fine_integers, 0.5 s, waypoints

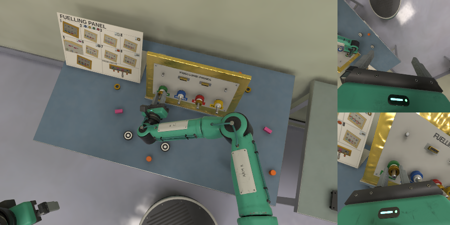R 741 -234 183, 73 -62 -29, -39 -73 56, 30. L 440 239 634, 0 0 -100, 0 100 0, 110. Base. Camera 371 -102 1324, 24 -11 -97, -42 -91 0
74091,-23442,18336,20665,-798,12083,2963,44025,23870,63418,17,-31397,28,11000,0,0,0

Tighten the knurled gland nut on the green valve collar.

73916,-23397,17794,20341,-13084,17567,0,44111,23834,63371,22,-31399,13,11000,-6,-1,0
